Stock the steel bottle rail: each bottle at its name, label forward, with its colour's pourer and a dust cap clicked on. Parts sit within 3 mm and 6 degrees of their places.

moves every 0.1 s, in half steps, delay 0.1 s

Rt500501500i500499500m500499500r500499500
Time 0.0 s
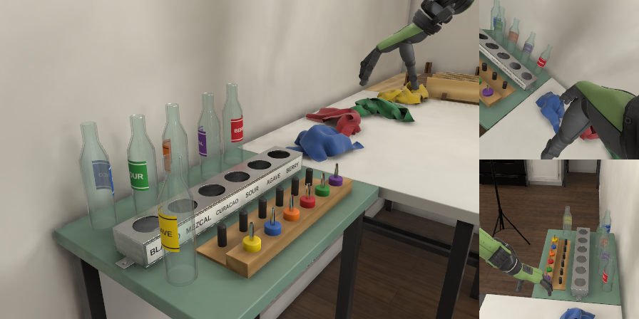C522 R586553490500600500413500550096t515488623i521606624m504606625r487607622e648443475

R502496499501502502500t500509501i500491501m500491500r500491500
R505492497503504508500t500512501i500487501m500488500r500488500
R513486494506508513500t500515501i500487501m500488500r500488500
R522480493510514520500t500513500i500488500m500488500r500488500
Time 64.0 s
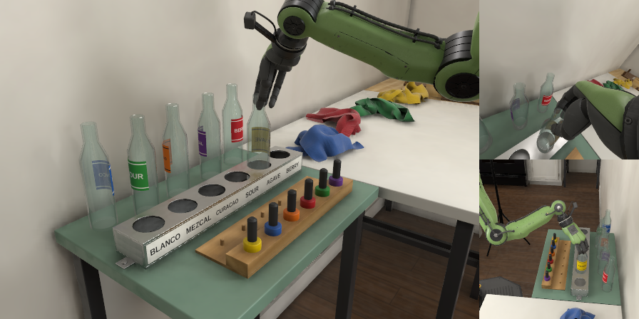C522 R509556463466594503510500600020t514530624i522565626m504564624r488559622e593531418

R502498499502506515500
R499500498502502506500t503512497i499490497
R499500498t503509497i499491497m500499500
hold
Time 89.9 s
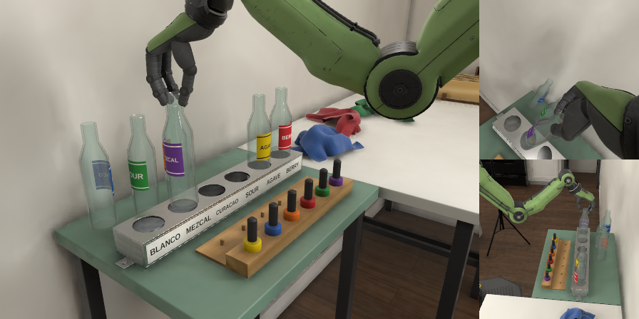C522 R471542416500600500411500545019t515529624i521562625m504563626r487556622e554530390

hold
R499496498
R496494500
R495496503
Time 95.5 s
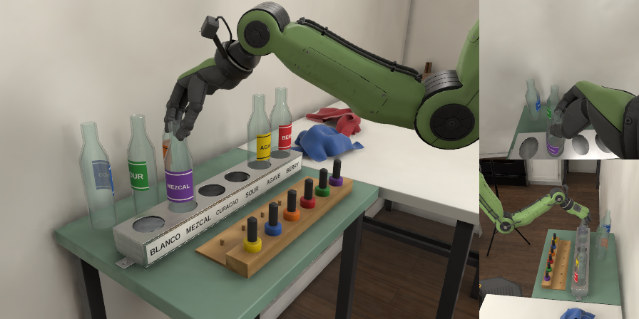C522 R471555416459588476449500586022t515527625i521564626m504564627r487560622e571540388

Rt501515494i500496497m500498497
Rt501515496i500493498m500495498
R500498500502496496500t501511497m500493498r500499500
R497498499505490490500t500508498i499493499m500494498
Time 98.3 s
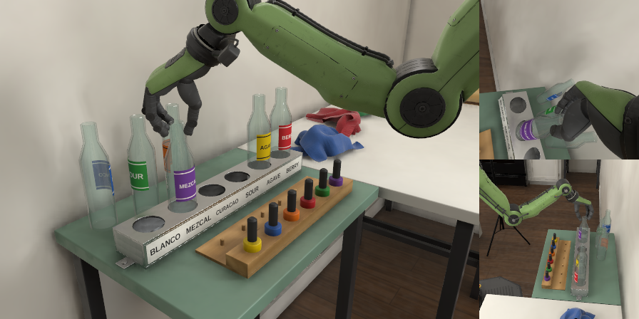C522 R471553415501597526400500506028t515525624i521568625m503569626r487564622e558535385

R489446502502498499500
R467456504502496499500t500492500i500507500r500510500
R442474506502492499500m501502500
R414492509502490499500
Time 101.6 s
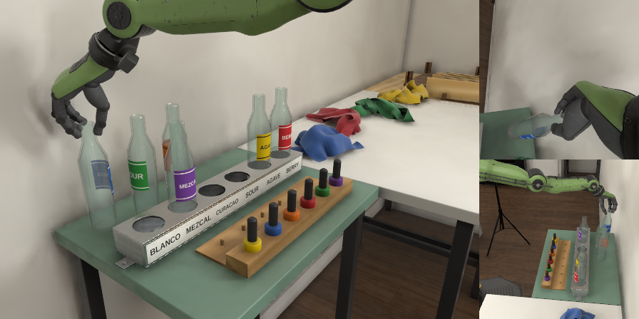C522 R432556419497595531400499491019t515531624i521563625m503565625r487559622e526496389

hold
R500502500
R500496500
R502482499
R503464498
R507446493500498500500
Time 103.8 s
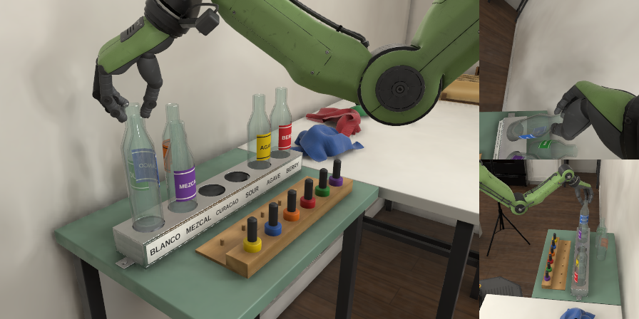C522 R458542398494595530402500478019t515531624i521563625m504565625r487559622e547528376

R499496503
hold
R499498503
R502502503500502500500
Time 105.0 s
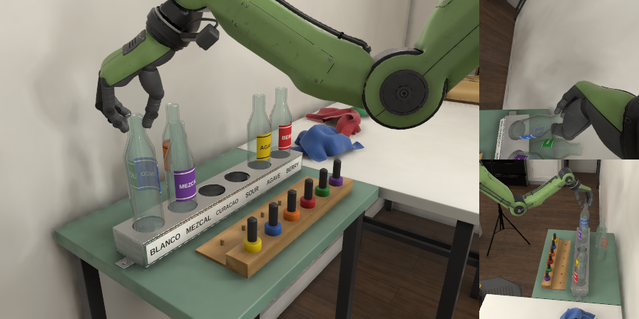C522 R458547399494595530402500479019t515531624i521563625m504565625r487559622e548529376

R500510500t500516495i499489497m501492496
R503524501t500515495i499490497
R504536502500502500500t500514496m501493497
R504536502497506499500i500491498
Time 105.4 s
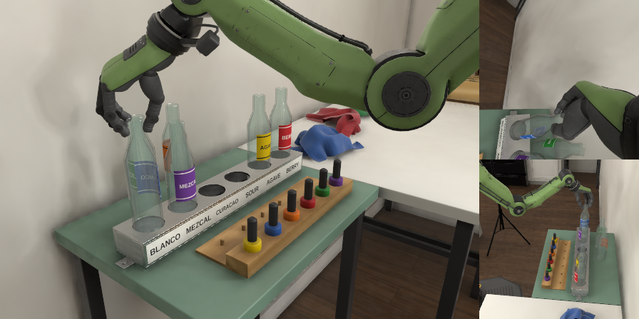C522 R459550399494595530402500479019t515530624i521562625m504565625r487559622e550531376

R501524502487516499500t501514496i500492498m500494498
R498508504478528499500
R497500507469542500500
R500500507462552500500
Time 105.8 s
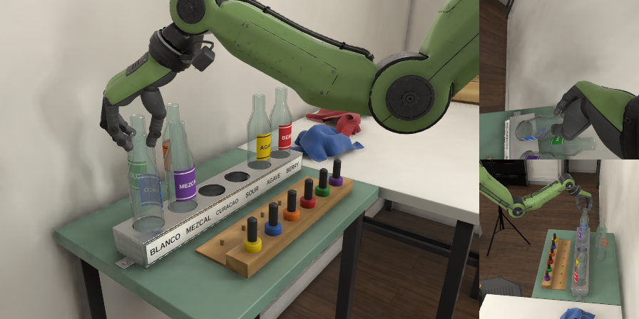C522 R459555400498598520400499494019t514529624i521562625m504565625r487559622e549530377

R500500507462556503500t502513496
R501500509462558507500
R503500508462558515500m500495498
R506500506462558519500
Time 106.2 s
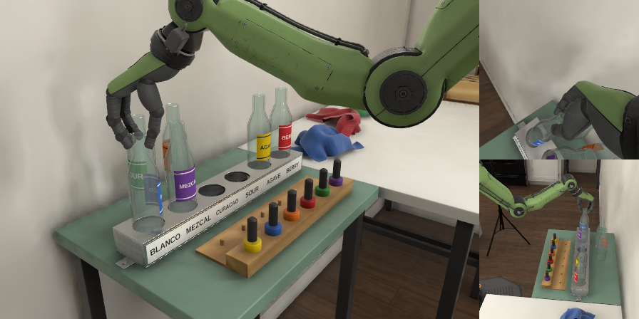C522 R458554400497600492406500535019t514529624i521562625m504564624r487559622e551531380

R508502505463556523500
R506502506464554525500
R507504503468546527500
R506504501472538527500
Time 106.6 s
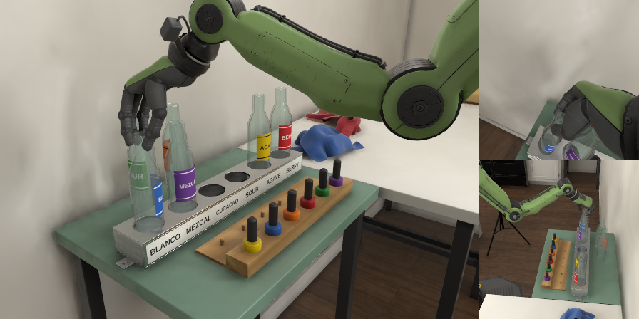C522 R459554401473592472428500569019t514529624i521562625m504564623r487559622e559536379

R504502500481526522500
R503502501488516515500
R502502499494508509500
hold
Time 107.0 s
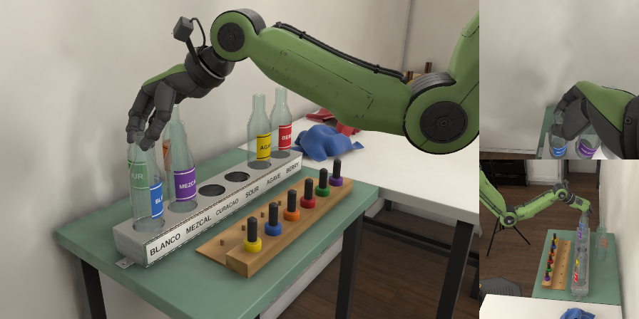C522 R459554401456583467440500580019t515529624i521561625m504564623r487559622e564539378

hold
hold
hold
Rt501507499i499497499m500498500
R497500499502498499500t499500500i500499500m500499500
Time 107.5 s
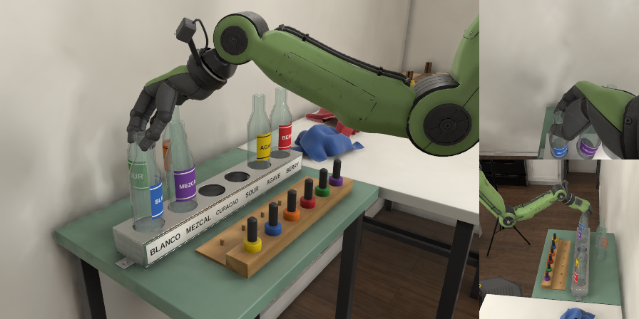C522 R459554401455583467441500581019t515529624i521561625m504564623r487559622e564539378

R496498498505492492500t500499500i500501500m500501500r500502500
R495498496512484485500t500498500i500503500m500503500r500503500
R492500495525468475500t500497500i500504500m500504500r500505500
R491500496534452467500t500496500i500504500m500504500r500504500
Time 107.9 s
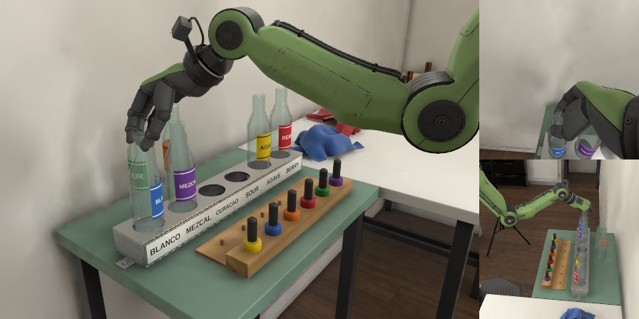C522 R459555400464588469434499575024t515527624i521564625m504567624r487562622e559537379

R490498495542438466500m500501500
R493498493547428470500m500498500
R496500490549424476500i500504500m500500501r500507500
R498500489551422484500
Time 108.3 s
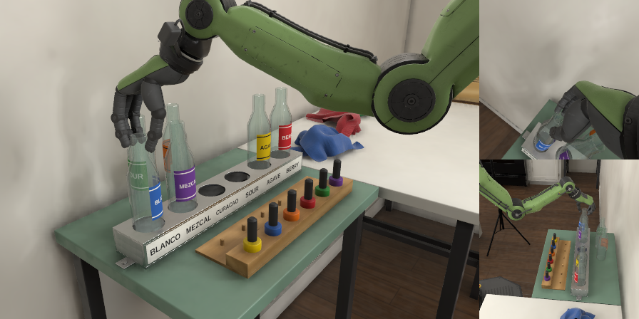C522 R459555400496600491407499537029t515523624i521567625m504568624r487565622e550530379

R501502490550426492500m500502501
R502504492546436497500m500502501
R503504493536452501500
R504502495523470502500
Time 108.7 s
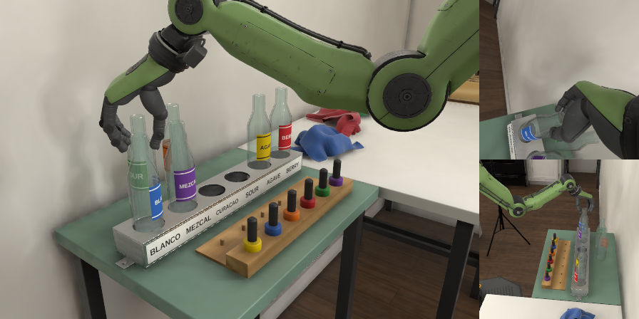C522 R459555400497597525401500487032t515523624i521571625m504570625r487572622e551531376

R502500496511486503500
R500500500
hold
hold
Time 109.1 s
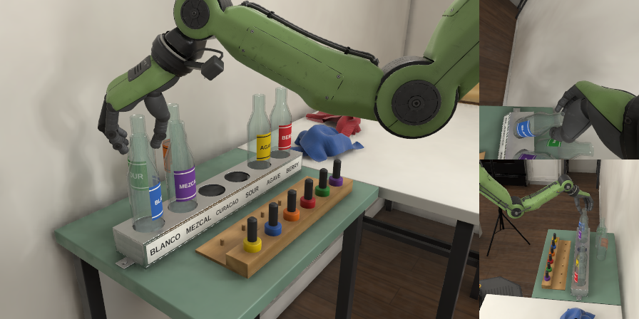C522 R459556400493595531402500478033t515523624i521571625m504571625r487572622e552532375

R500500500t500504500i500495500m500496500r501496500
Rt500512500i500488500m500488500r501488500
Ri500488500m500488500r500488500
Rt500502499i500499499m500500499r500495500
Rt501508497i499497498
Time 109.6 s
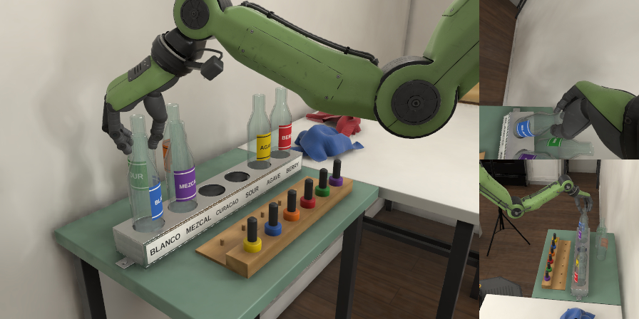C522 R459555400493595531402500478021t514528625i522564627m503562626r488561622e551532375

Rt502514495i499494497m501501498r500501500
Rt502514496i499491497m501498499
R500500500497504499500t502513497i500488497m500496499r500498500
R498498501492512498500
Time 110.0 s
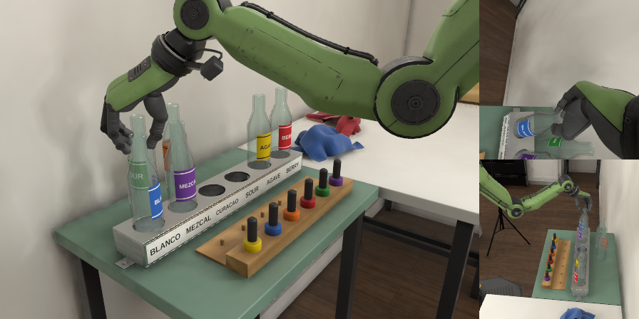C522 R459556400493595531402500478020t515530624i521566625m504565624r488561622e551532375

R498498504482522497500
R498498504476532499500t502514496
R498498504469542500500
R499498506465548501500
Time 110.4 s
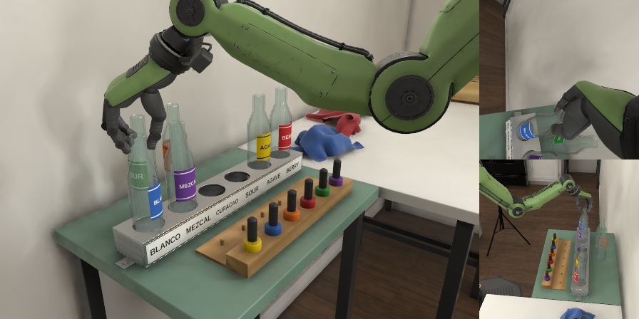C522 R459556400499598518400500497019t514530624i522565626m504563624r488560622e550530377

R500498507464552504500
R500498507465552508500
R502498506469548510500
R502498503476540510500
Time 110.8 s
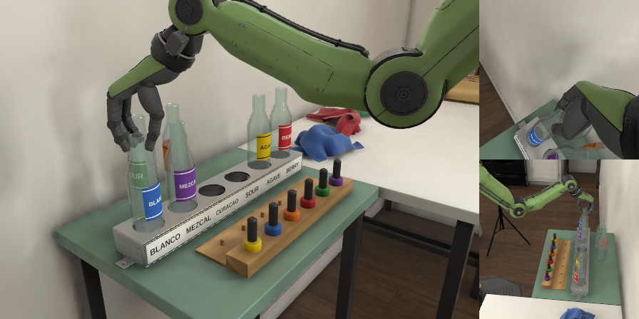C522 R459556400498600493406500534019t514531624i522566626m504563624r488560622e550531379

R502498503482528509500
R501498502490516506500
R500498500496508505500t504508498i498491497m500500501
hold
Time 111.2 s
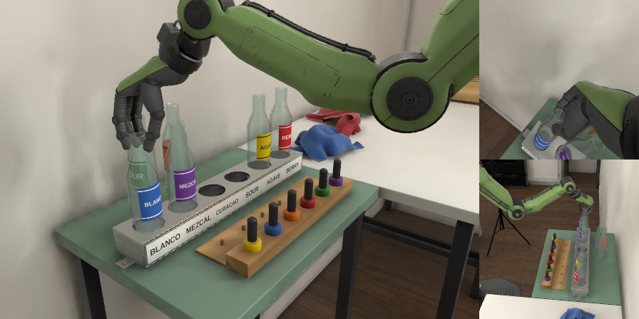C522 R459555400490598483414500550019t514531624i522566626m504563624r488560622e552532380

R501498497500500500500
hold
R499498498
hold
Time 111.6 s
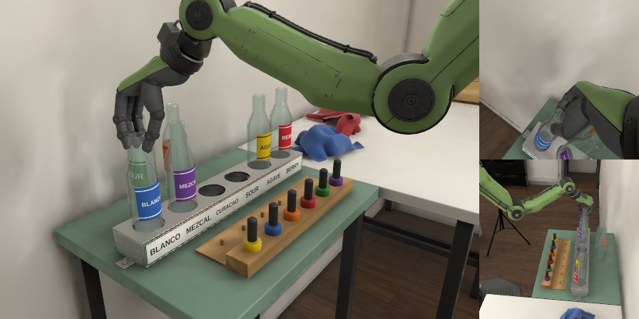C522 R459555400490598482414500551020t516530624i520566626m504563625r488560622e552532380

hold
Rt500509498
hold
hold
hold
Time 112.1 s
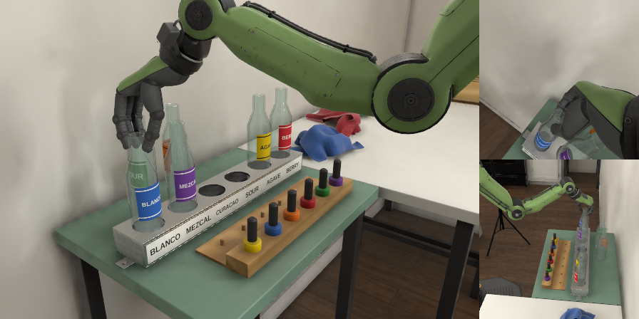C522 R459555400490598482414500551020t515530624i520566626m504563625r488560622e552532380

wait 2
R499496498t501504499i500495499
Rt501500500i500499500
R501494497t500499500i500502500m500502500r500502500
R502494499t500498500i500503500m500503500r500503500
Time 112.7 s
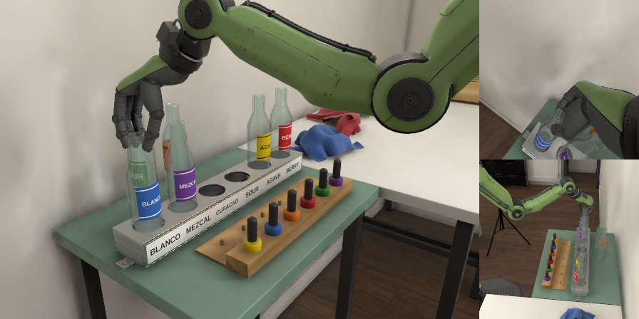C522 R458555400490598482414500551022t515529624i521567626m504563625r488560622e552532380

R502484499t500497500i500504500m500504500r500505500
R500472500t500492500i500507500m500508500r500510500
R497454507t500485500i500513499m500515500r500515500
R495446515502502499500i500510499
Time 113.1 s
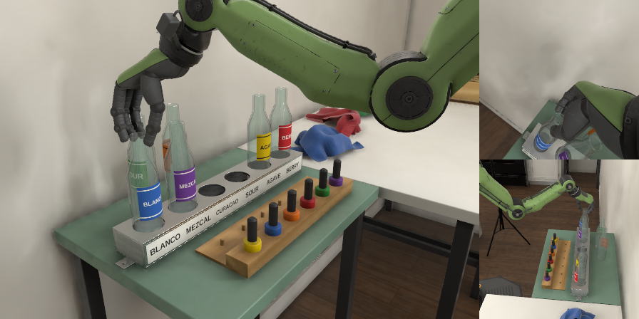C522 R458550400490598482414500551035t515523624i521573626m504571625r488568622e550530380

R490458537505504497500r500511500
R483478563507506496500
R475494589510508494500
R472500605512508493500
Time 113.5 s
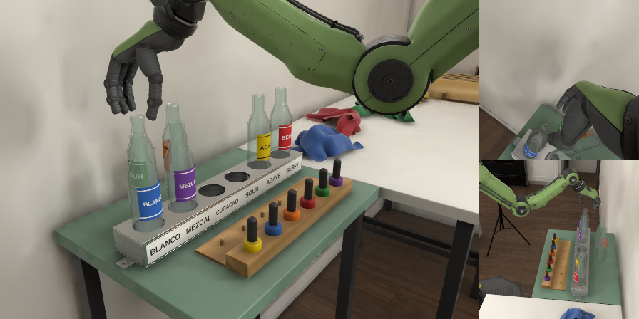C522 R456543410491599486416500554054t515512624i521582625m503581625r488582622e545524388

R476504598512506493500
R481508576508504495500
R490516544505502497500
R497520521
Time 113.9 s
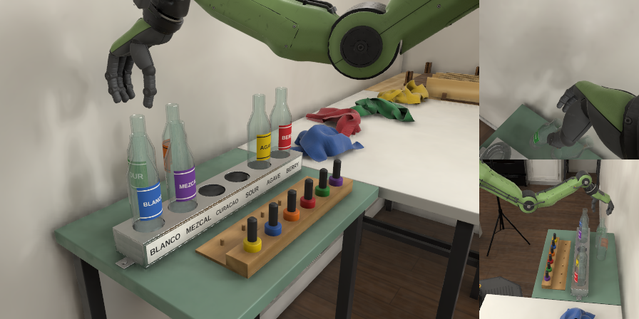C522 R451545429496600493418500557055t515512624i521582625m503581625r488582622e540515396

R502516506
hold
hold
R500500500
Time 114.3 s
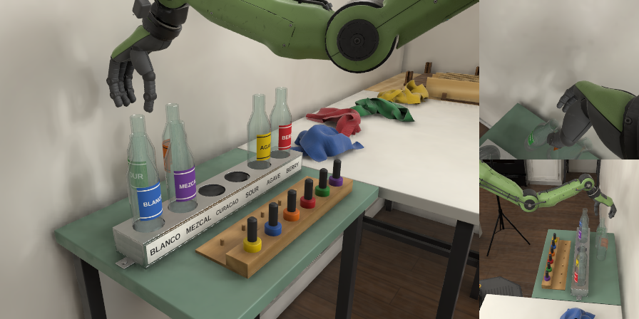C522 R451547430496600494418500557055t515512624i521582625m503581625r488582622e541515396

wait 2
R500510500t500505500i500496500m501496500r500496500
R501522502t500513500i500488500m501488500r500488500
R503532501i500488500m500488500r500488500
R500534500t500511500i500489500m500488500r500487500
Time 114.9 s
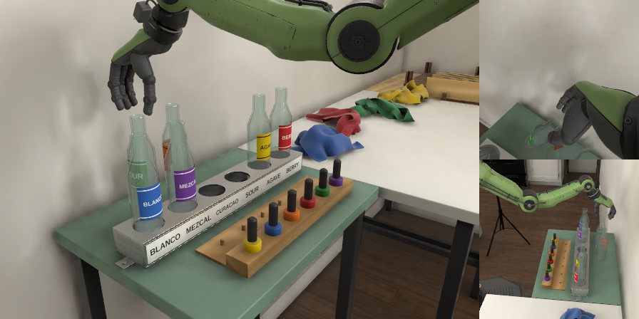C522 R451550430496600494418500557039t515520624i521574625m504573625r488574622e541516396

R500532500500498500500t500510500i500489500m500488500r500487500
R499526498t500510500i500489500m500490500r500494500
R502516499t500499500i500495500m500500499r500494499
R502510499t501509497i500498499m500499499
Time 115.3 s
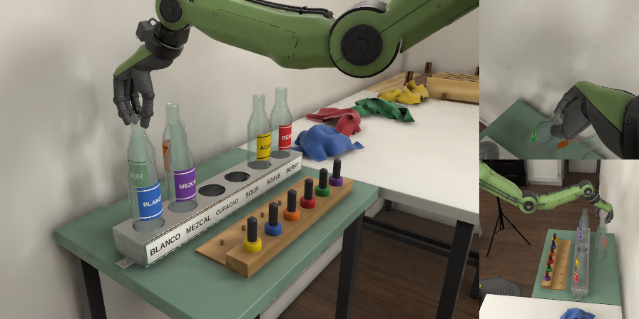C522 R451555430496600494417500556021t515527625i521563626m504562626r488562622e542517396

Rt502518494i500495497m500496498
Rt502525492i500490496m500493498
Rt502522493i499489496
Ri499488496m501491497
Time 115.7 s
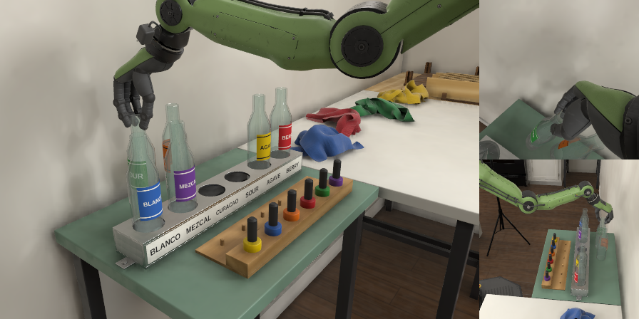C522 R451556430496600494417500556019t515530624i521563625m503564625r488558621e542517396

Rt501521493
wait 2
R500500500
R500494500
R500480500
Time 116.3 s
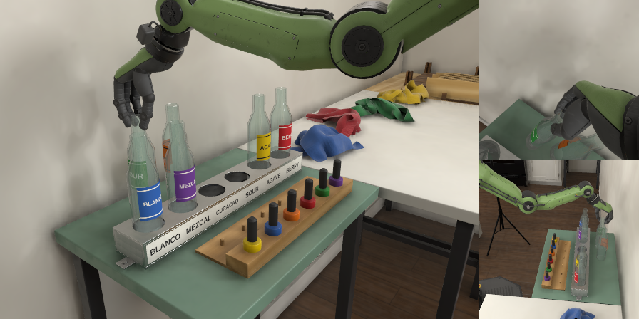C522 R451556430496600494417500556019t515530624i521563625m504564625r488558621e542517396

R500462500t500514496i500492498m500493498
R506446501500502500500t501517495i500491497m500492497
R515438502500504500500t501516495
R531442504500508500500
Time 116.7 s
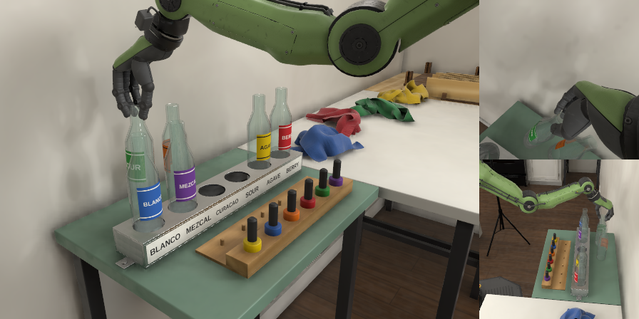C522 R452548430496600494418500557019t515530624i522563625m504564626r488558621e542516397

R546454509500510500500t501518494i499490497
R565472513500514500500t501520493i499489497m501491497
R581484515500520500500t501521493
R592492522500524500500i499488496m501490496
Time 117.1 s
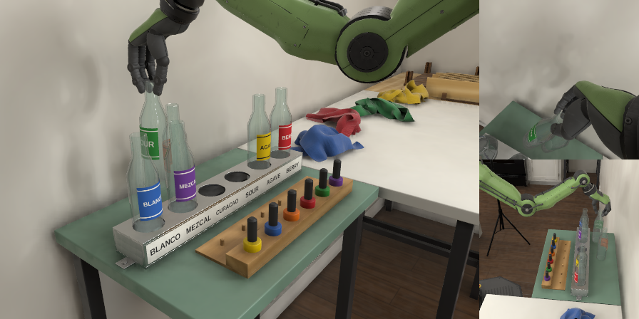C522 R463540433495600495423500564019t515530624i522563625m504564626r488558621e550523400

R592496530499528498500
R590500538499532498500
R586502543499534498500
R577504544500534500500
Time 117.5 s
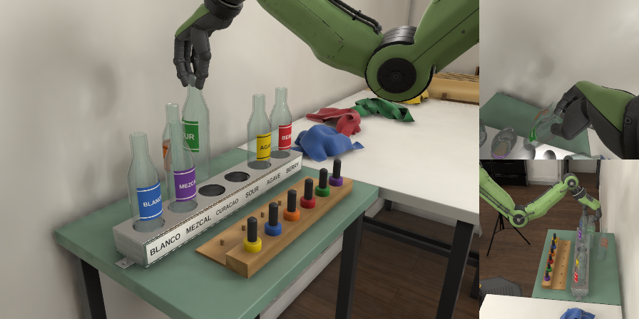C522 R482539440494600496439500579019t515530624i522563625m504564626r488558621e563528406

R567504538500530500500
R549506528500524500500
R533508519499516498500
R516508511499508498500
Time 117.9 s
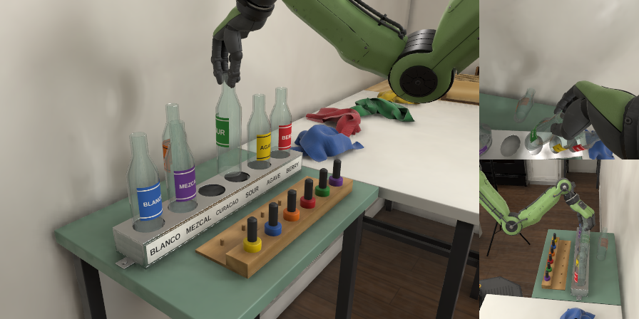C522 R494541447493600497456500590019t515530624i522563625m504564626r488558621e571529412

R508508505
hold
R503500501500500500500
hold
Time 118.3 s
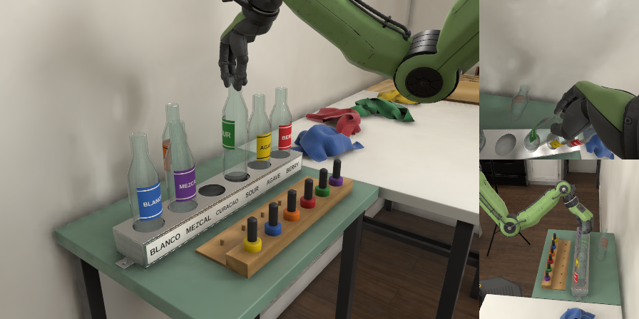C522 R496542448494600497458500591019t515530624i522563625m504564626r488558621e573530412

hold
hold
hold
R503498501500502500500
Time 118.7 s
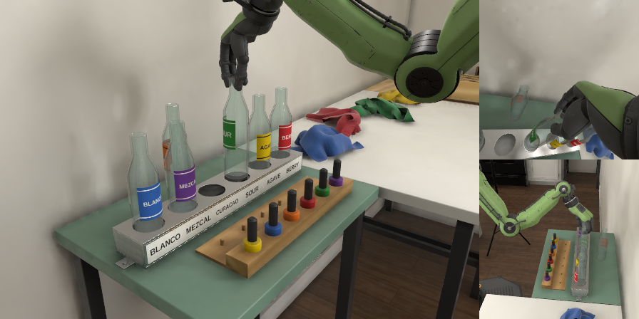C522 R496542448494600497458500591019t515530624i522563625m504564626r488558621e573530412

R506498501
R506500501500502500500
hold
hold
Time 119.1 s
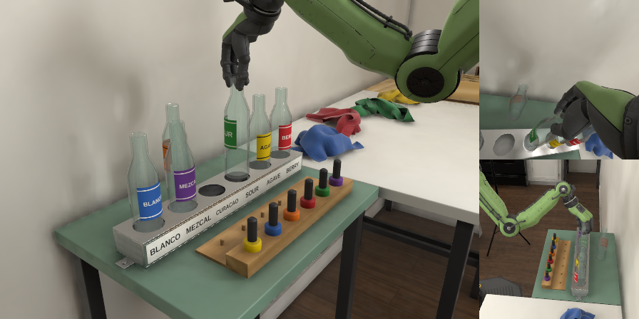C522 R497542449494600497460500591019t515530624i522563625m504564626r488558621e573530412

hold
R502504499
R502512499
R502518499
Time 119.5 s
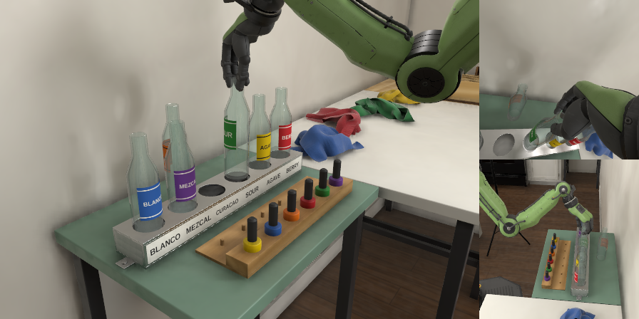C522 R497543449494600497460500591019t515530624i522563625m504564626r488558621e574530412

R502518499500498500500
R500512500
hold
R499498498
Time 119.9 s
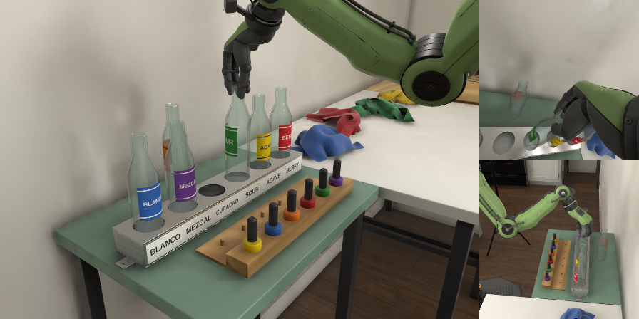C522 R497547449494600497459500591019t515530624i522563625m504564626r488558621e575531412

hold
R501500497t500519494
R498510497500498500500t500518495i499490497
R497522495500494500500t500516495
R496534493500492500500i499491497m501491496
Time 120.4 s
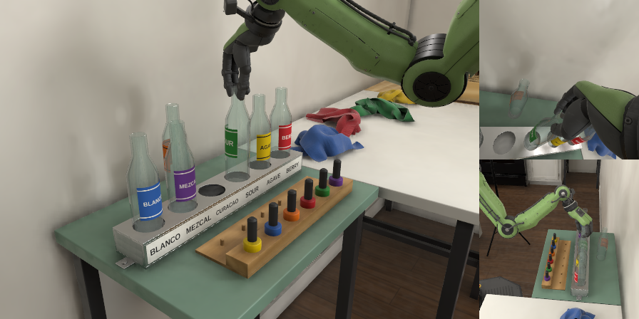C522 R496548448494600497458500591019t515529624i521563625m504564626r488558621e576532411

R496536493502490499500t501516495i499492497
R495524496505480492500
R495510496511468484500t501516496i499492498m500492497
R496502493517456478500t501515496i499493498
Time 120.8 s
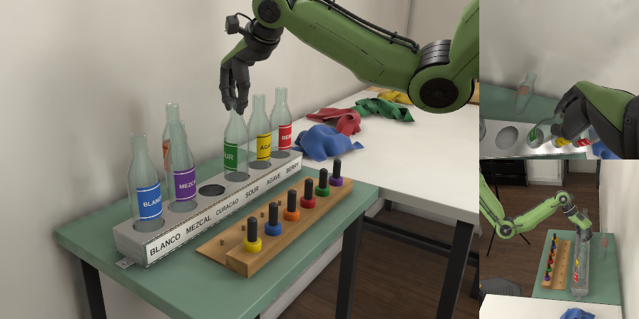C522 R496554448498600499447500585019t515529624i521563625m505563625r488558621e576533409

R497500492522446474500
R497500492526442474500
R498502494528440477500
R500502493532440480500
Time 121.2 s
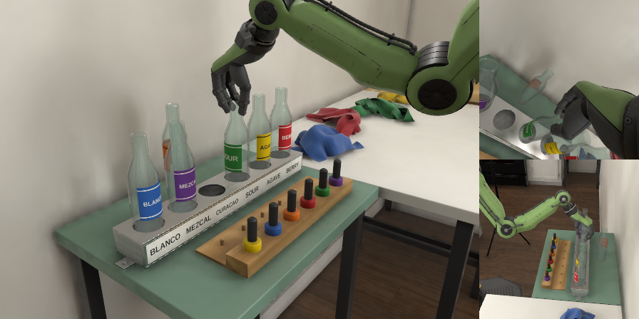C522 R496555447513597518419500558020t515529624i520563625m504563626r488558621e576534407

R504502491534442483500
R504504491535448488500
R503504493531456490500
R502502496525468494500
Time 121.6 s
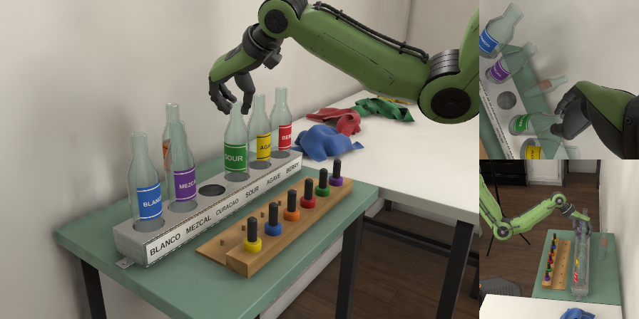C522 R496555446510588546402499522020t515529624i520563625m504564626r488558621e582537404

R501502497515480498500
hold
R501500502502498499500
R501500502t499515496
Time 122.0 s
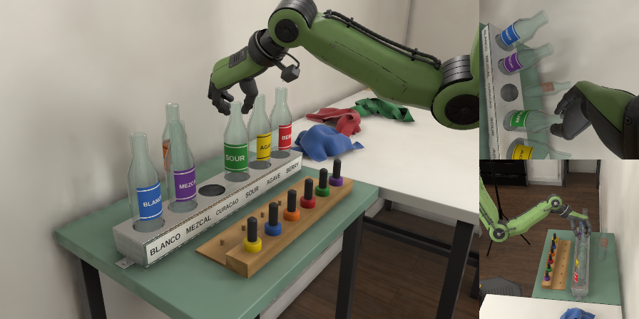C522 R496555446505583555400500509020t515529625i520563625m504564626r488558621e584538404

hold
hold
Rt500508498i500497499m500496498
Rt501500500i500501500m500499500
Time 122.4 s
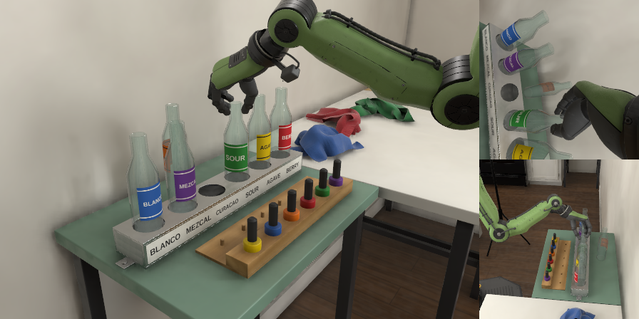C522 R496555446505583555400500509020t515529625i520563625m504564626r488558621e584538404

R501498502494510502500t501499500i500502500m500502500r500502500
R500498504483522503500t500498500i500503500m500503500r500503500
R498498508471540506500t500497500i500503500m500504500r500505500
R496498509461560513500t500495499i500506500m500506499r500510500
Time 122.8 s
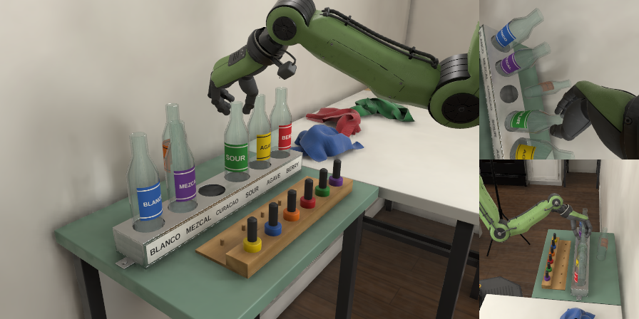C522 R496555446509588547402500520025t515526625i520566625m504567626r488561621e581537405

R496496509456574521500m500504499r500509500
R499496510458580527500t500498500i500502501
R504498510462582533500r500503500
R507500507466582540500i501500500
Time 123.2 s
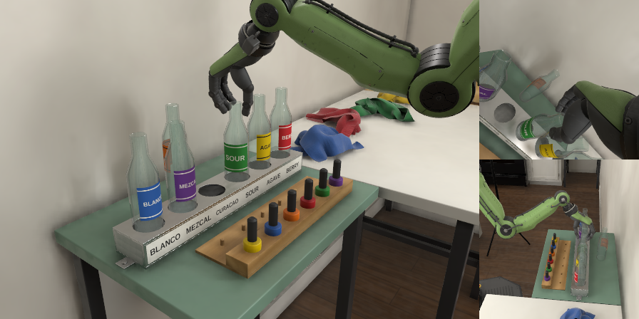C522 R496555447510599511427500568034t515522624i520571625m504571625r487570621e576533408

R509502506472576546500
R510502505478568547500
R508500502484548538500
R506500501491528527500
